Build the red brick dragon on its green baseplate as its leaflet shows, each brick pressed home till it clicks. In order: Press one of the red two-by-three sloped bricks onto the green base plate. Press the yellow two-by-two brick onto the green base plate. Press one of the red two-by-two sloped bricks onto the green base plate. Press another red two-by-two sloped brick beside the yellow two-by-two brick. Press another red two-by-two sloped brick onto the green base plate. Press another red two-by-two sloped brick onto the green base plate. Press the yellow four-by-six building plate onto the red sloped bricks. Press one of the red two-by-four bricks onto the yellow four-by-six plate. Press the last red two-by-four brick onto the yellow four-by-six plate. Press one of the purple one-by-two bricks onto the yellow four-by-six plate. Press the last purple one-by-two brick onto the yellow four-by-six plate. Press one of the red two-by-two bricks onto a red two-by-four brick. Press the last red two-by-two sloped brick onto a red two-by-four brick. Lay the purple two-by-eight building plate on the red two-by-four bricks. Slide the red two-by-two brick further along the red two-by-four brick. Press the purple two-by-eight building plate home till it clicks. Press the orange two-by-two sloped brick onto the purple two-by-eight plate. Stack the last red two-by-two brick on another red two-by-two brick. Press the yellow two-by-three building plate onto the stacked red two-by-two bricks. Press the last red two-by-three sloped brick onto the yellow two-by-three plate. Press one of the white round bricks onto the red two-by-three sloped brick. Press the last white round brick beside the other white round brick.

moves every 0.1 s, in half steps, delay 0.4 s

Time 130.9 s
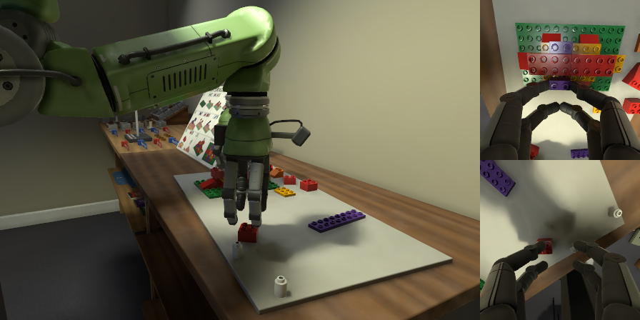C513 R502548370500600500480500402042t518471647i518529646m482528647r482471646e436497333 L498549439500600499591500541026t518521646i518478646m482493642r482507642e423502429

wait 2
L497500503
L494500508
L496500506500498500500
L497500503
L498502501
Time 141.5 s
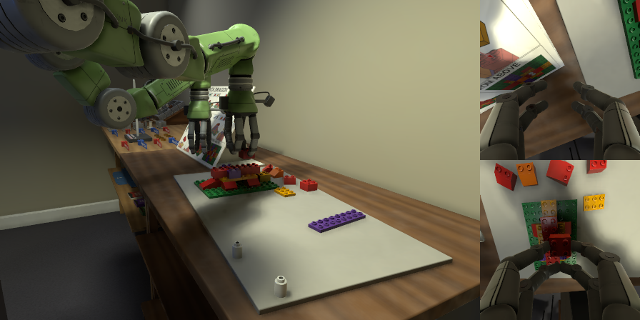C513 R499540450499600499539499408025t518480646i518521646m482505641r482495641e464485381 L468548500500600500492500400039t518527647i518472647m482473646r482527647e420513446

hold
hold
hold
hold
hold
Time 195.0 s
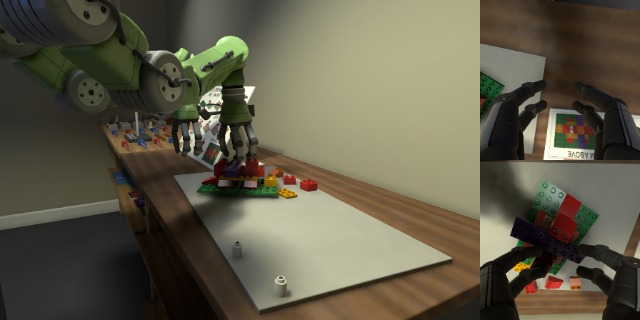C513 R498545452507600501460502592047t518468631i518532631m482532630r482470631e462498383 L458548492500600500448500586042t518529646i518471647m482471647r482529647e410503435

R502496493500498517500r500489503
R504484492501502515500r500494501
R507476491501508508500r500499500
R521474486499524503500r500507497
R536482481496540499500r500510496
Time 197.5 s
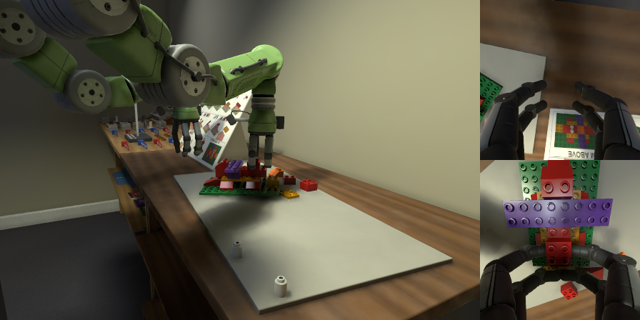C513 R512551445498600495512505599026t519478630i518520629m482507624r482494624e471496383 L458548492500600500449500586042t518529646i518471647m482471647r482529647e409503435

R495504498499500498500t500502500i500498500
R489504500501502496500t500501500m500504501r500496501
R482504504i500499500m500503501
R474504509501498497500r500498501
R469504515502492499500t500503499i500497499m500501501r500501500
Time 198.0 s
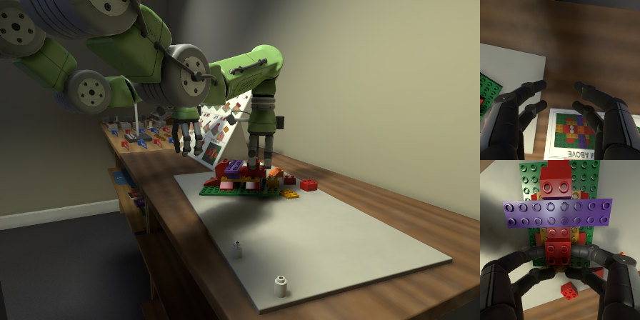C513 R512551445498600495512505599027t518477630i518520629m482515628r482485628e471496383 L458548492500600500448500586042t518529646i518471647m482471647r482529647e409503435

R467504520504486501500t500505499i500493498m500497500r500504499
R470504523504480501500t500506498i500491497m500495499r500507498
R473504524504474501500i500491496
R481504524503468501500i500493497m500499500r500503499
R489504523503466501500t500504499i500494498m500501500r500499500
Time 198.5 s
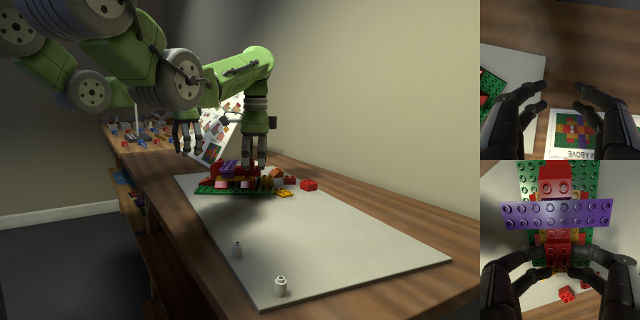C513 R509551446500600496512504599028t518476630i518521630m482518629r482480630e468497383 L458548492500600500449500586042t518529646i518471647m482471647r482529647e409503435

R498504518502466499500t500503500i500496499m500503501r500496501
R507504513502466499500t500502500i500497499m500504502
R513504506502468499500m500505502r500496502
R516504503502472499500t500502499i500498500r500497501
R512502498500480500500r500497501
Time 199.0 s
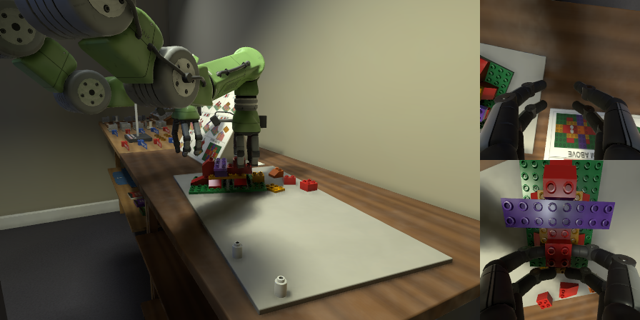C513 R503552453500600499490501600027t518477630i518520629m482514628r482487628e467496386 L458548492500600500449500586042t518529646i518471647m482471647r482529647e409503435

R509502497500486500500t500501500i500498500
R505502496i500499500r500501500
Rt500499500i500500499m500499500
Rt500499500i500501500m500501500r500500499
Rt500498500i500501500m500502500r500498500
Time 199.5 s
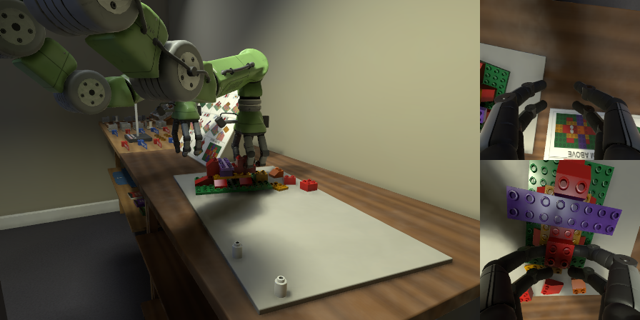C513 R505552456500600500465500594028t518477630i518521630m482519630r482482629e469494388 L458548492500600500448500586042t518529646i518471647m482471647r482529647e409503435

Rt500497500i500502500m500503500r500497500
R499498498t500496500i500504500m500505500r500494501
Rt500492500i500511503m500511501r500489501
Rt500494500i500509502r500490501
Rt500497500i500505500
hold
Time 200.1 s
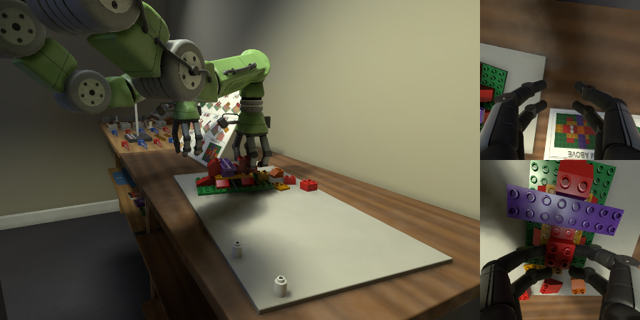C513 R506553456500600500461500592033t518474630i518523630m482521630r482480629e469494388 L458548492500600500449500586042t518529646i518471647m482471647r482529647e409503435

Rr500498500
Rm500501500
hold
hold
R499496496
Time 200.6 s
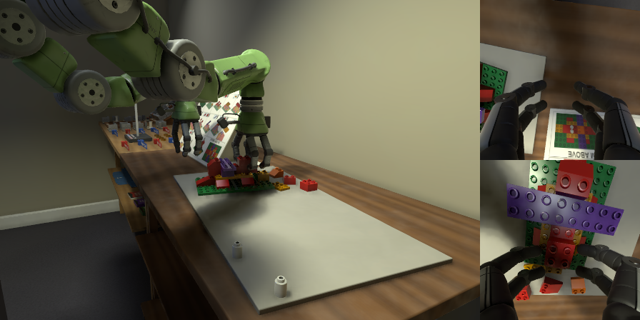C513 R506553456500600500461500592048t518468630i518532630m482531631r482469630e469493388 L458548492500600500449500586042t518529646i518471647m482471647r482529647e409503435

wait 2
R499496498
R499490498
R499480498
R496474495
R491472493
R479480488
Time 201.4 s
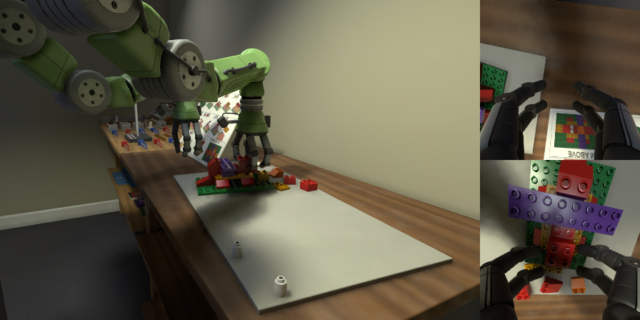C513 R506552456500600500461500592048t518468630i518532630m482532631r482468630e469494388 L458548492500600500448500586042t518529646i518471647m482471647r482529647e409503435

R467486484
R459494480
R457498479
R467504484
R480504490
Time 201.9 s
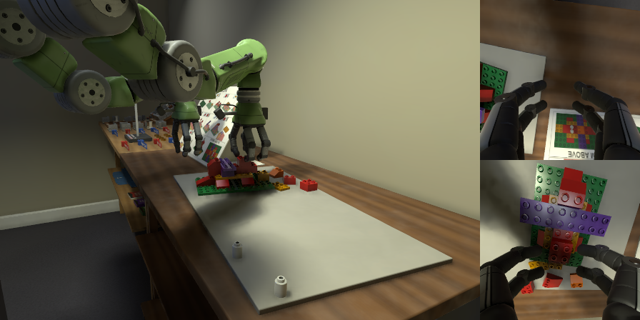C513 R504547455500600500461500592048t518468630i518532630m482532631r482468630e468494387 L458548492500600500449500586042t518529646i518471647m482471647r482529647e409503435

R492504494
hold
hold
hold
hold
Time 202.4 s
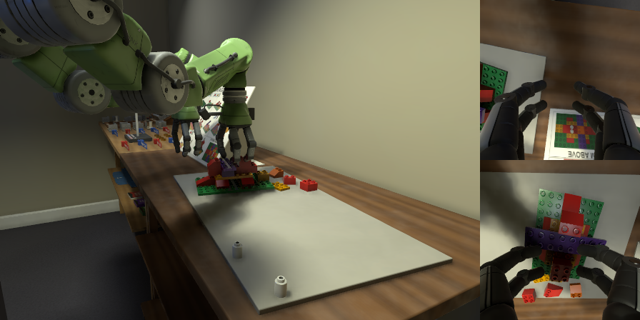C513 R496547451500600500461500592048t518468630i518532630m482532631r482468630e463499383 L458548492500600500448500586042t518529646i518471647m482471647r482529647e409503435

hold
R499498496
hold
R499498496
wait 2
R499490498
R502482499
R511480502499504498500
R525484506499512498500
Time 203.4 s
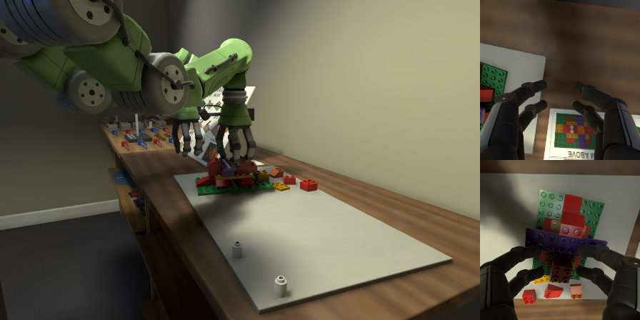C513 R495547451500600500461500592048t518468630i518532630m482532631r482468630e463499382 L458548492500600500448500586042t518529646i518471647m482471647r482529647e409503435

R543492513501524497500
R553502518502532495500t500500501
R538510512501526496500t500502500i500496499m500496499r500504499
R518514504i500498500m500498500r500502500
R504518499502504499500t500503499i500496499m500496498r500504499
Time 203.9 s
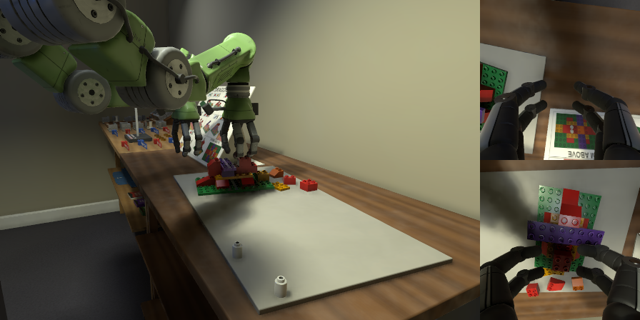C513 R499544452501600500466501594048t518468630i518532630m482532631r482468630e464497384 L458548492500600500448500586042t518529646i518471647m482471647r482529647e409503435

R499516498t500507497i500489496m500489496r500511496
R497516497t500501500i500500501m500499500r500500501
R499512498t500502501i500500502m500500502r500500502
R499508498t500503502i500498503m500498503r500502503
Ri500496501m500496501r500504501
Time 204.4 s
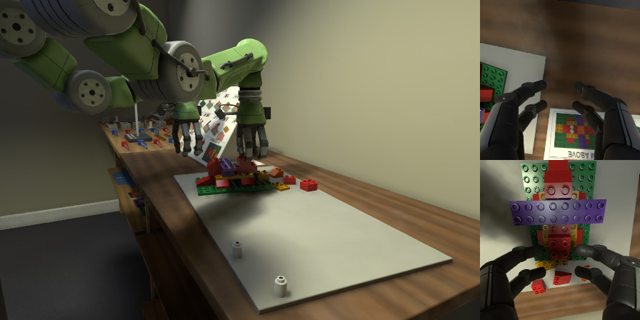C513 R506547455503600500481501598043t518470630i518529630m482529630r482471630e468494387 L458548492500600500449500586042t518529646i518471647m482471647r482529647e409503435

R497500497t500504500i500495500m500495500r500505500
Rt500504500i500496500m500496500r500504500
Ri500499500
Rt500501499i500495498m500496498r500504498
Rt500506496i500487493m500489494r500512494
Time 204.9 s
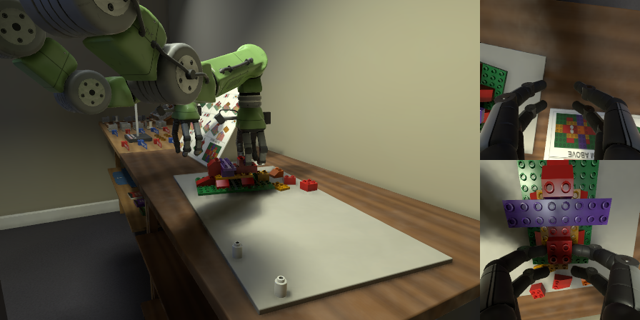C513 R506550455503600500481500598031t518476631i518523631m482523631r482477631e468495387 L458548492500600500449500586042t518529646i518471647m482471647r482529647e409503435

Rt500511494i500480489m500482490r500518490
R497494497501500496500t500509495i500484492m500488494r500512494
R497488497502500493500t501510496i500485494m500494499r500505499
R494486496502500493500t501507497i500489496m500502503r500497503
R494488496502498493500t500505498i500491497m500505504r500495504
